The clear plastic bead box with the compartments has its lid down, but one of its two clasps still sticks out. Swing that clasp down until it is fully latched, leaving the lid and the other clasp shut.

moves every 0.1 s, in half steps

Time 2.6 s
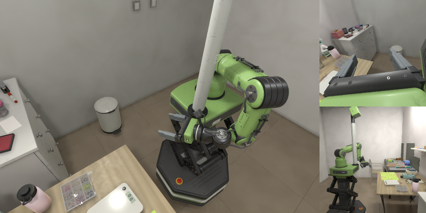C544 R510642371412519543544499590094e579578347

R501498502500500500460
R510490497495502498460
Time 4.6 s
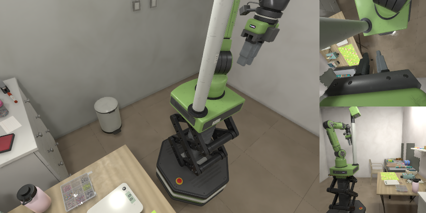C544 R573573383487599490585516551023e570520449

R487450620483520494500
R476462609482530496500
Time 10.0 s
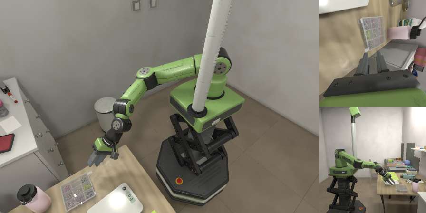C544 R431683346442572462440430461023e490618421

hold
hold
R496506497
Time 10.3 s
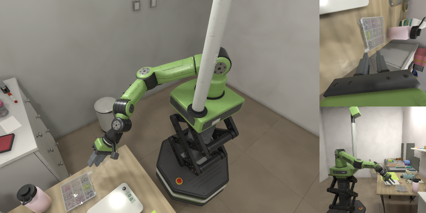C544 R431683346442572462440430461023e490618421

R491516496501502497500
R484532493503502494500
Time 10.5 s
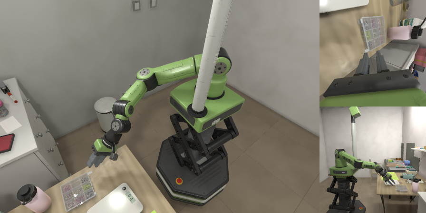C544 R429685345442572462439431461023e490619419

R480542488505500493500
R483544489506500494500
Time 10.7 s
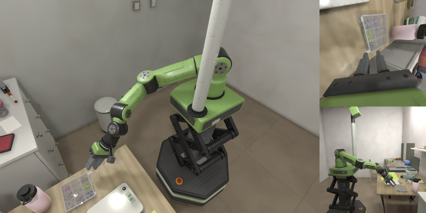C544 R427689344444574464437433460023e491620414

R486538492504500495500
R489530492
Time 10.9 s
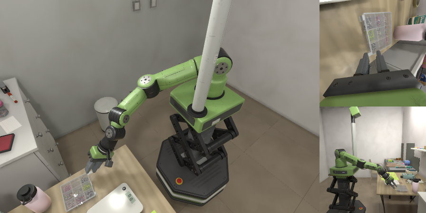C544 R425694343445576465436435459023e493621408

R493524495
R495520496500500500500
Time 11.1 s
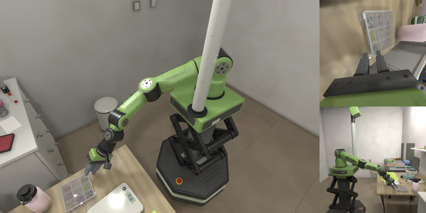C544 R424697342446576465436436459023e494623404

R495514496
R496510497
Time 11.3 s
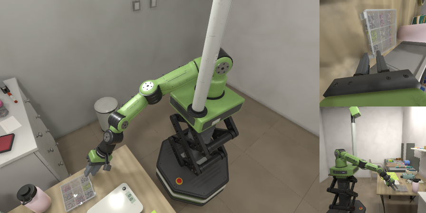C544 R423699342446577465436436459023e495624401

R499510498
R500510500
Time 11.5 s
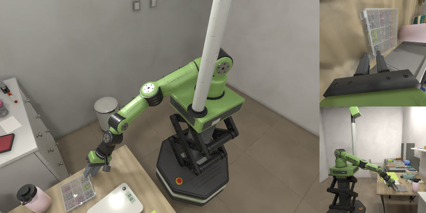C544 R423700341446576465436436459023e496624399

R503508501
R504510503
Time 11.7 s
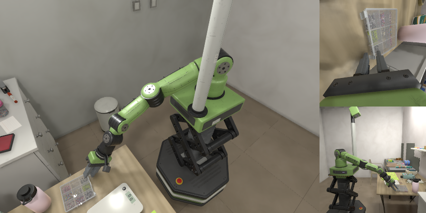C544 R423700341445576465436435459024e497625398

R504508503502500499497
hold
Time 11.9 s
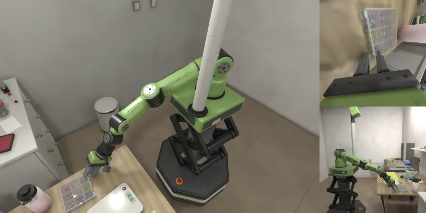C544 R423700341445576464437434459024e497625398

hold
hold
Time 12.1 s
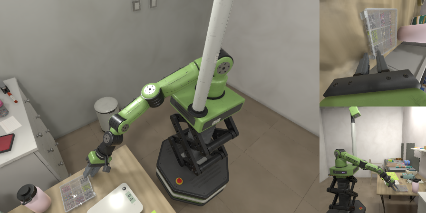C544 R422700341445575464437434459022e497625398

R506510503503500496497
R506510503503500496497
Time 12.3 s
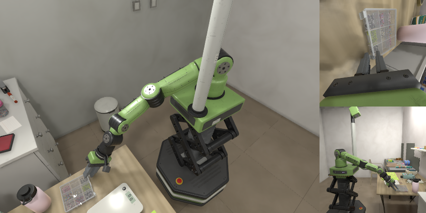C544 R422700341445575464437434459020e497625398

R507510505503500496497
R507512505503500496497
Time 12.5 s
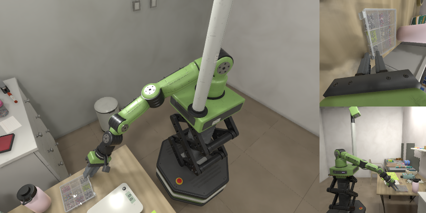C544 R422700341445575464437434459018e497625398

R510512506503500496497
hold
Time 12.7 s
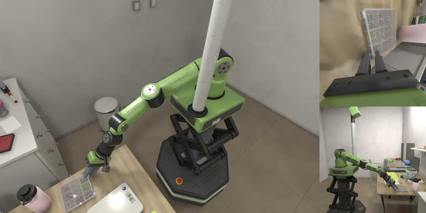C544 R422700341445575464437434459017e497625398

R510512506503500496497
R510512506503500496497
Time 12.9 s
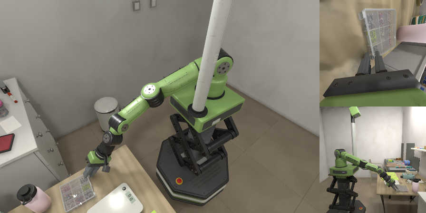C544 R422700341445575464437434459017e497625398

R509514504503500496497
R509512504503500496497
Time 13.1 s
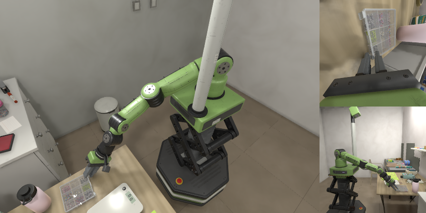C544 R422700341445575464437434460016e497625398

R509514504503500496497
R509514504503500496504
hold
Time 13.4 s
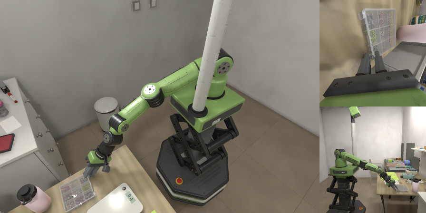C544 R422700341445575464437434460016e497625398

R510508506
R510498506
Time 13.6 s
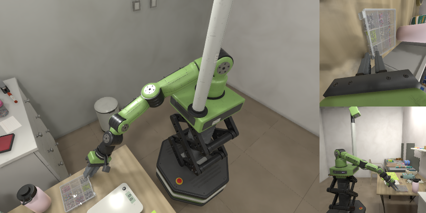C544 R422700341445575464437434460017e497625399

R513482507
R514460508
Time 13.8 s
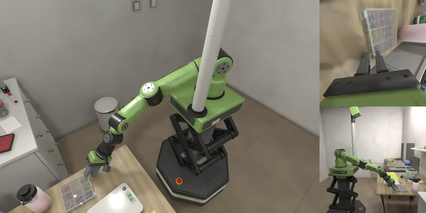C544 R423699341446576465436435459020e495624401

R517442511502500499540
R522432515
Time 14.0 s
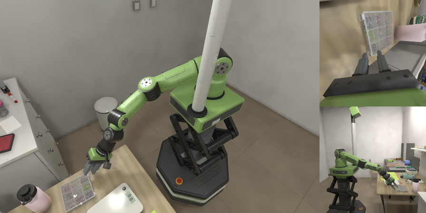C544 R425693342446576465436435459035e493620406

R529426518500500500540e480468559
R532426521500500500531e485470554
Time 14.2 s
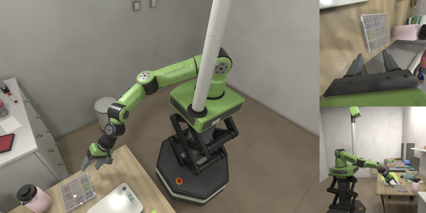C544 R427686344445576465436435459063e490617413

R531432519e488470541
R526442518e491472530
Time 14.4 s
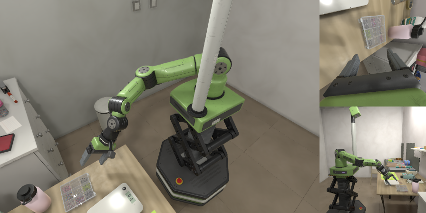C544 R431679346445576465436435459080e489614418

R521460513
R513474507
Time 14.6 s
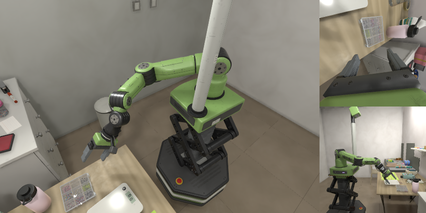C544 R433674348446576465436435459080e489611421

R508486502
hold
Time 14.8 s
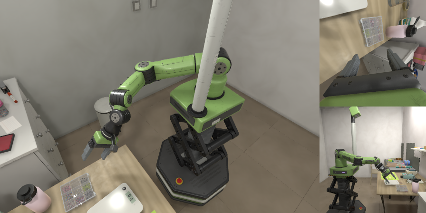C544 R433673348446576465436436458080e488611421

R503496501
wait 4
R504498500
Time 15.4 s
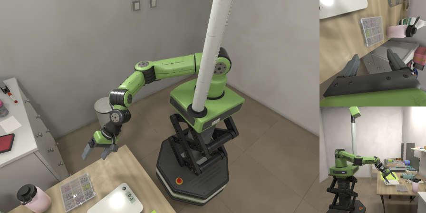C544 R433673348446577465436436458080e488610421

hold
hold
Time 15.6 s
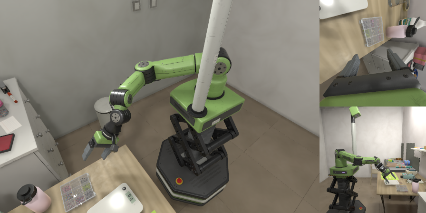C544 R434673348446577465436436458080e488610421

hold
hold
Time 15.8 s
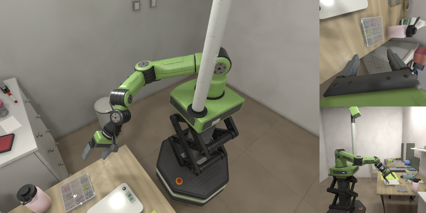C544 R434673348446577465436436458080e488610421

hold
hold
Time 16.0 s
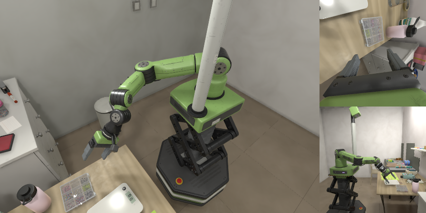C544 R434673348446577465436436458080e488610421

hold
hold
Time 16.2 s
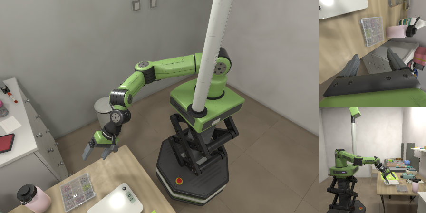C544 R434673348446577465436436458080e488610421

done
